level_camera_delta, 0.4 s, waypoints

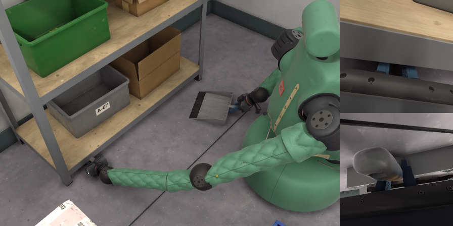R 344 1517 1469, -65 73 21, -30 0 -95, 22. L -467 1521 1121, -67 25 70, 72 0 69, 22. Camera 1548, -1 73 69, 100 2 0

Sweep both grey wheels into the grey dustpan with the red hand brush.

R500500500499500500478 L526499534500500500479
